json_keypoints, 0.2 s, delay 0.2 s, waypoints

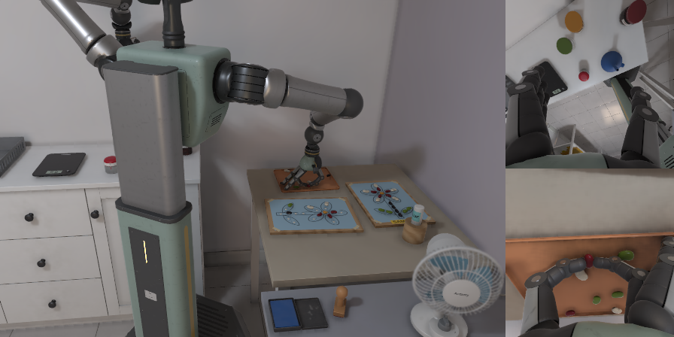R 506 -310 5, -2 3 -100, -58 82 3, 9, tips 0 -14 129, 23 100 131, 0 12 130, -23 101 131. L 341 443 427, 0 0 -100, 0 -100 0, 126, tips 0 76 145, 23 -74 147, 0 -74 147, -23 -74 147. Base. Camera -990 -733 839, 82 37 -44, 42 -91 1
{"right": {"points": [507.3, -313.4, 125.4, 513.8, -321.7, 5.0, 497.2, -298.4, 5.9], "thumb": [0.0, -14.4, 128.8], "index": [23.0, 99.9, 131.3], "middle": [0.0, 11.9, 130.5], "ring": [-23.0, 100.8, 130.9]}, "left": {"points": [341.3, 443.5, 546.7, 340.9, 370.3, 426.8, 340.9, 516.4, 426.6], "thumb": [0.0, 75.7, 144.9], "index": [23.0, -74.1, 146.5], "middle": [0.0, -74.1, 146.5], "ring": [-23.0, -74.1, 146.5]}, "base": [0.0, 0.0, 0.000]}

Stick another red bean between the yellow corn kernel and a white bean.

{"right": {"points": [502.8, -315.6, 145.4, 506.7, -320.3, 25.1, 495.2, -304.0, 25.8], "thumb": [0.0, -12.8, 127.6], "index": [23.0, 90.1, 139.0], "middle": [0.0, 6.6, 127.6], "ring": [-23.0, 89.4, 139.4]}, "left": {"points": [341.3, 443.4, 547.2, 341.1, 370.2, 427.2, 341.1, 516.3, 427.1]}, "base": [0.7, 0.2, 0.000]}
